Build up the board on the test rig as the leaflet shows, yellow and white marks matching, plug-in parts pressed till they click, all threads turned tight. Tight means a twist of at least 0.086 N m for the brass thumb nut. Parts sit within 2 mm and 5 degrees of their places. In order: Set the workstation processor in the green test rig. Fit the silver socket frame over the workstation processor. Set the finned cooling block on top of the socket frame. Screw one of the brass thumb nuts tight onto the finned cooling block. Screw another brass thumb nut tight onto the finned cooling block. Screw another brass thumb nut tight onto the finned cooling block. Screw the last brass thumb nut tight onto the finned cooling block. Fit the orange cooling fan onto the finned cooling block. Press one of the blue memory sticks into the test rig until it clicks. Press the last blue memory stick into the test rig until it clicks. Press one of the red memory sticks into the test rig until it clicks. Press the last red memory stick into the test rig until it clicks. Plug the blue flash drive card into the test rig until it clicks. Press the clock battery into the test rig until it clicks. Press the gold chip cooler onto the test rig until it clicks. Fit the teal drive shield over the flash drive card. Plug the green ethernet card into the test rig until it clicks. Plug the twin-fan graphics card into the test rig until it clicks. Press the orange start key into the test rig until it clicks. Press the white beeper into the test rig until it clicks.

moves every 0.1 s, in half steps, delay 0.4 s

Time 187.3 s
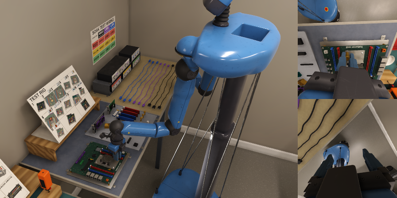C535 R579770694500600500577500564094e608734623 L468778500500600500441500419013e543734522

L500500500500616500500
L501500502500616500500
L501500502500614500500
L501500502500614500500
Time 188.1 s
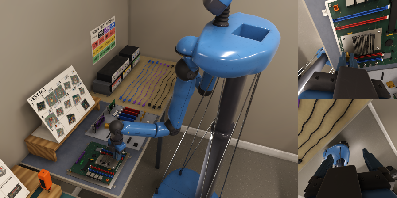C535 R579770694500600500577500564094e608734623 L468778500500600500441500581013e543734522

L502500499500616500500
L502500499500616500500
L500500500500616500500
L500500500500614500500
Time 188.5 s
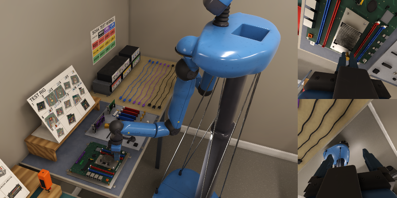C535 R579770694500600500577500564094e608734623 L468778500500600500525500597013e543734522

L500500500500616500500
L500500500500616500500
L500500500500616500500
L500500500500616500500
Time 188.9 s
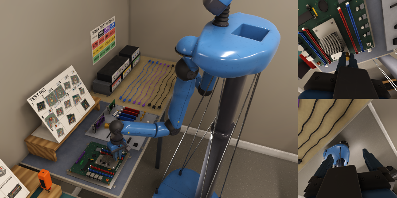C535 R579770694500600500577500564094e608734623 L468778500500600500591500541013e543734522

L500500500500614500500
L500500500500606500500
L500500500500568500500
hold
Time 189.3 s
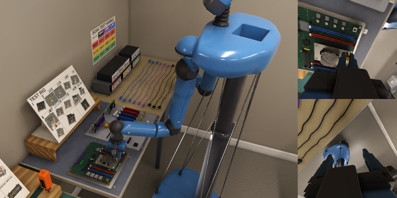C535 R579770694500600500577500564094e608734623 L468778500500600500589500455013e543734523

hold
hold
L500500500500500500510
L500500500500500500505
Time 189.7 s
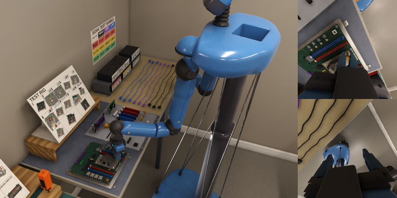C535 R579770694500600500577500564094e608734623 L468778500500600500547500412013e543734522

hold
hold
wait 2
L500498500500474500500
L500498500500426500500
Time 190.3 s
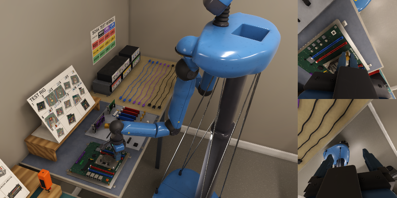C535 R579770694500600500577500564094e608734623 L468778500500600500545500411018e543734523

L500498500500394500500
L500500500500386500500
L499500498500386500500
L500500500500384500500
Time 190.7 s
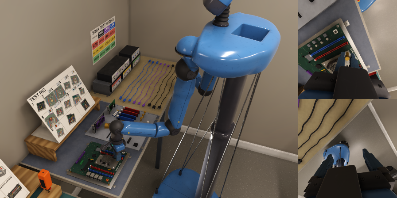C535 R579770694500600500577500564094e608734623 L468778500500600500560500420018e543734523

L500500500500384500500
L500500500500386500500
L500498500500384500500
L500498500500384500500
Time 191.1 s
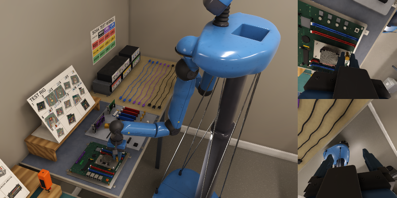C535 R579770694500600500577500564094e608734623 L468778500500600500600500506018e543734522

L500500500502386499500
L500500500502386499500
L502500499500384500500
L502500499500384500500
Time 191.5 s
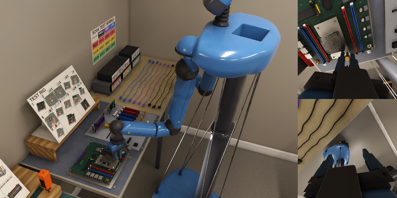C535 R579770694500600500577500564094e608734623 L468777500500600500567500574018e543734523

L500500500500384500500
L500498500500386500500
L500498500500386500500
L500500500500384500500
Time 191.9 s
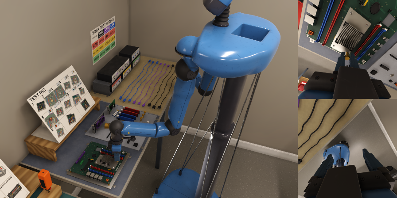C535 R579770694500600500577500564094e608734623 L468778500500600500474500597018e543734523

L500500500500384500500
L500500500502386499500
L500500500502384499500
L500500500500384500500
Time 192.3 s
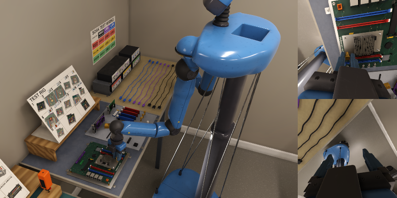C535 R579770694500600500577500564094e608734623 L468778500500600500409500541018e543734523

L500500500500386500500
L500498500500384500500
L500498500500410500500
L500500500500458500500
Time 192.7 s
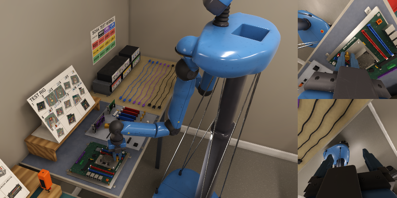C535 R579770694500600500577500564094e608734623 L468778500500600500411500455018e543734522

hold
hold
hold
L502500499500500500482
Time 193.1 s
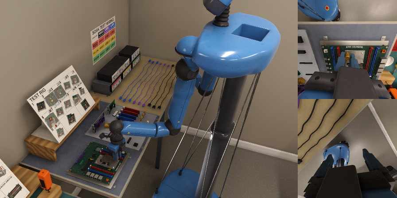C535 R579770694500600500577500564094e608734623 L468777500500600500453500412018e543734522

hold
L500498500
hold
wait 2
L500498500500526500500
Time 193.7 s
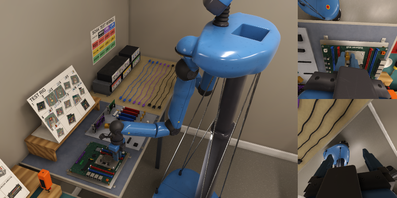C535 R579770694500600500577500564094e608734623 L468778500500600500454500411018e543734522

L500498500500574500500
L500500500500606500500
L500500500500614500500
L500500500500616500500
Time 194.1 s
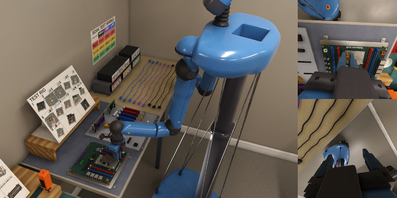C535 R579770694500600500577500564094e608734623 L468778500500600500452500412013e543734522

L500500500500616500500
L501500502500614500500
L501500502501614502500
L501500502501616502500
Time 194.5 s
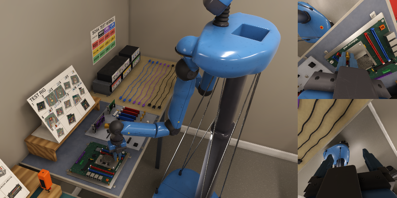C535 R579770694500600500577500564094e608734623 L468778500500600500404500472013e543734522

L501500502500616500500
L500500500500616500500
L500500500500616500500
L500500500500614500500
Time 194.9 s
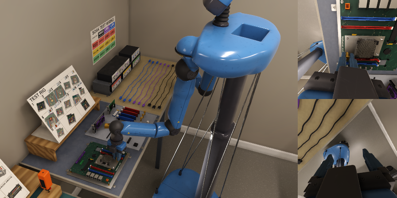C535 R579770694500600500577500564094e608734623 L468778500500600500418500557013e543734522

L500500500500614500500
L502500499501616502500
L502500499501616502500
L502500499500616500500
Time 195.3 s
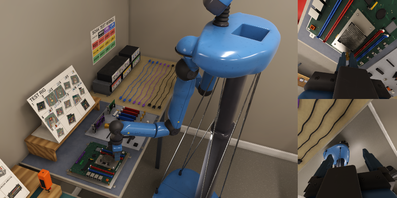C535 R579770694500600500577500564094e608734623 L468778500500600500504500600013e543734522

L500500500500616500500
L500500500500616500500
L500500500500614500500
L500500500500614500500
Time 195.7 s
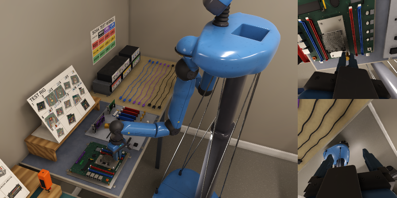C535 R579770694500600500577500564094e608734623 L468778500500600500580500560013e543734522

L500500500500616500500
L500500500500616500500
L499500498500616500500
L499500498500590500500
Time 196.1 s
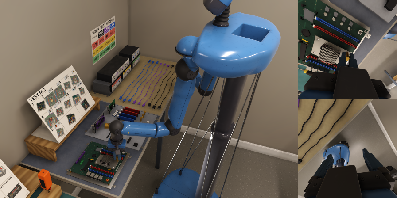C535 R579770694500600500577500564094e608734623 L468778500500600500599500487013e543734522

L500500500500540500500
L500498500500510500500
hold
hold
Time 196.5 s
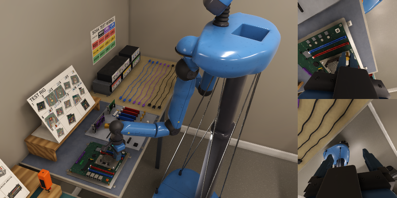C535 R580770694500600500577500564094e608734623 L468778500500600500549500413013e543734522

L500498500500498500510
L500498500500498500505
hold
hold
L500500500500474500500
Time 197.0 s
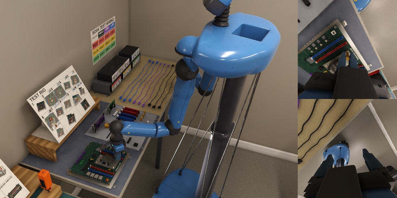C535 R579770694500600500577500564094e608734623 L468778500500600500545500411013e543734522

L500500500500426500500
L500500500500396500500
L500500500500386500500
L500500500500384500500
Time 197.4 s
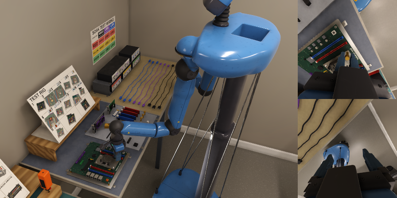C535 R579770694500600500577500564094e608734623 L468778500500600500548500412018e543734522

L500500500500384500500
L502500499500384500500
L502500499500384500500
L500498500500386500500
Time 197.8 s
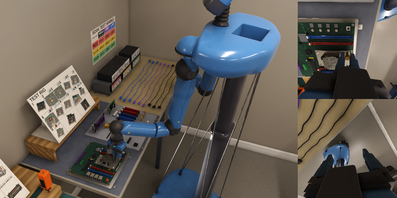C535 R579770694500600500577500564094e608734623 L468778500500600500592500462018e543734522

L500498500500386500500
L500500500500384500500
L500500500500384500500
L500500500502386499500
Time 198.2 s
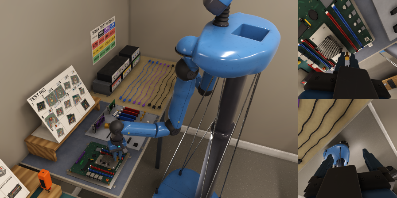C535 R579770694500600500577500564094e608734623 L468778500500600500582500557018e543734523

L500498500502386499500
L500498500500384500500
L500500500500384500500
L500500500500384500500
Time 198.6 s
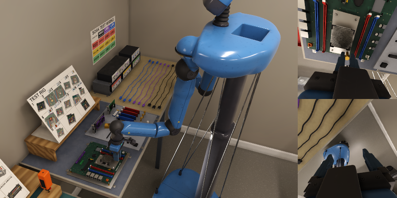C535 R579770694500600500577500564094e608734623 L468778500500600500518500598018e543734523

L500500500500384500500
L500500500500386500500
L500500500500386500500
L500500500500384500500
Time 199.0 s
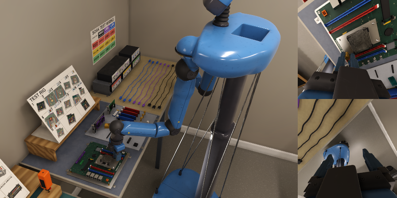C535 R579770694500600500577500564094e608734623 L468778500500600500427500568018e543734523

L500500500500384500500
L500498500500386500500
L502498499500384500500
L502500499500410500500
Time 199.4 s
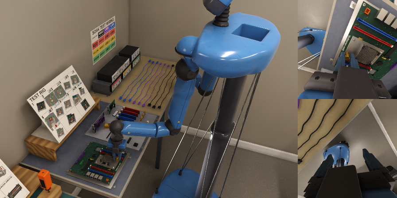C535 R579770694500600500577500564094e608734623 L468778500500600500401500486018e543734523

L500500500500458500500
hold
hold
hold
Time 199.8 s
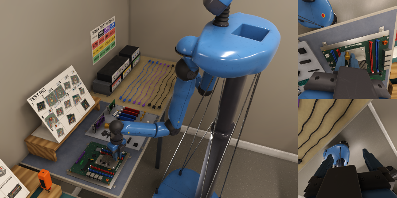C535 R579770694500600500577500564094e608734623 L468778500500600500446500416018e543734522

L500500500500500500482
hold
hold
hold
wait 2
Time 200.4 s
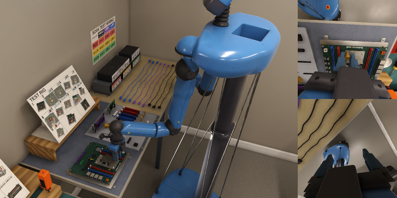C535 R579770694500600500577500564094e608734623 L468778500500600500455500411018e543734522

L500500500500528500500
L500500500500574500500
L500500500500604500500
L500500500500614500500
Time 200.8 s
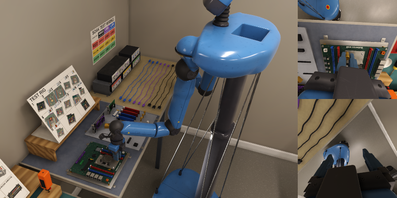C535 R579770694500600500577500564094e608734623 L468778500500600500455500411013e543734522

L500500500500616500500
L500500500500614500500
L500500500500614500500
L500500500500614500500
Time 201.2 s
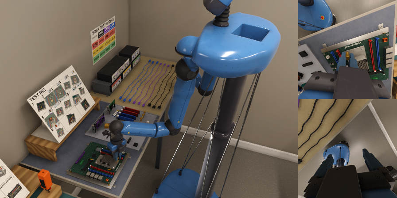C535 R579770694500600500577500564094e608734623 L468778500500600500418500442013e543734522

L500500500500616500500
L500500500500616500500
L500500500500616500500
L500500500500614500500
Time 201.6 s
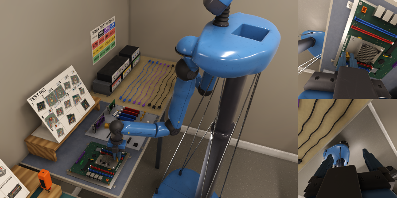C535 R579770694500600500577500564094e608734623 L468778500500600500407500537013e543734523

L500500500500614500500
L500500500500616500500
L500500500500616500500
L500500500500614500500
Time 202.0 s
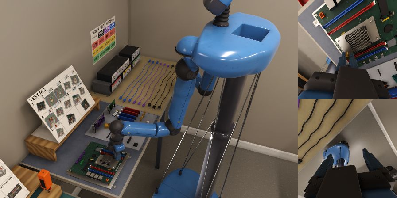C535 R579770694500600500577500564094e608734623 L468778500500600500460500592013e543734523

L500500500500616500500
L500500500500616500500
L500500500500616500500
L500500500500618500500
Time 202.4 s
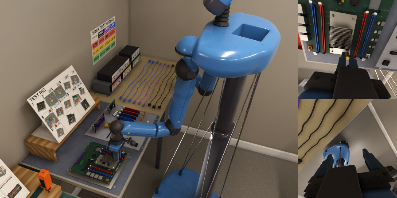C535 R579770694500600500577500564094e608734623 L468778500500600500555500583013e543734522

L500500500500618500500
L500500500500616500500
L500500500500590500500
L500500500500544500500
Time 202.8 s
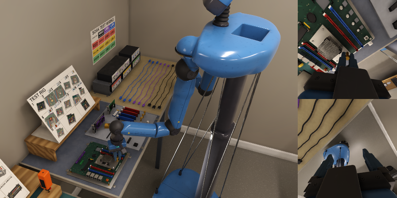C535 R579770694500600500577500564094e608734623 L468778500500600500599500510013e543734522

hold
hold
L500500500500502500510
L500500500500502500506
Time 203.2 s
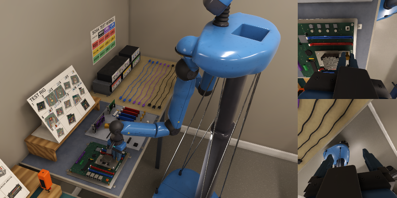C535 R579770694500600500577500564094e608734623 L468778500500600500581500442013e543734522

hold
L500500500500500500500
hold
hold
hold
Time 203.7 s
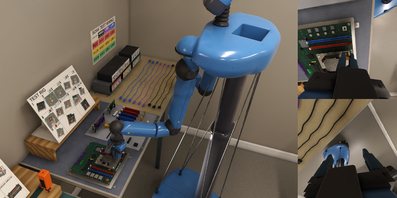C535 R579770694500600500577500564094e608734623 L468778500500600500580500440013e543734522

hold
L501476502
L503456507500496500500
L510464531500478500500
L517482556500460500500
L521494565500446500500
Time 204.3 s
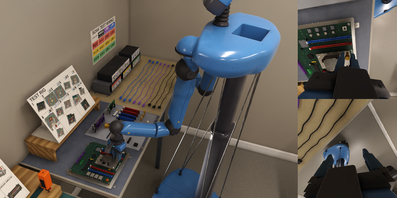C535 R579770694500600500577500564094e608734623 L468776500500600500580500440019e543734522

L522500569500436500503
L523504577502430499500
L527504586502424499504
L528504590502422499500
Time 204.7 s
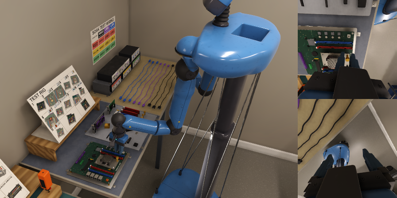C535 R579770694500600500577500564094e608734623 L471771508500600500591500459019e545734524

L529504592502422499500
L529504592502422499500
L529504592502420499500
L527504592502420499500
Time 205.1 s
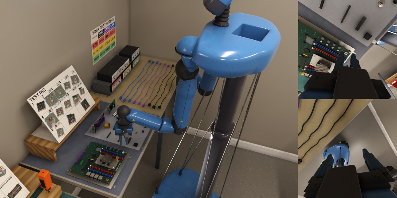C535 R579770694500600500577500564094e608734623 L477772529500600500598500520023e554735525

L527504592502422499504
L527504592502422499500
L527506592502422499500
L527506592502420499500
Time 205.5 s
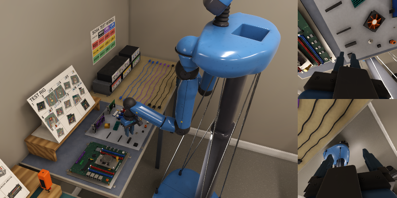C535 R579770694500600500577500564094e608734623 L484772549500600500569500573023e556735523

L527506592502420499500
L527506592502422499500
L527508592502422499500
L524508585502428499500
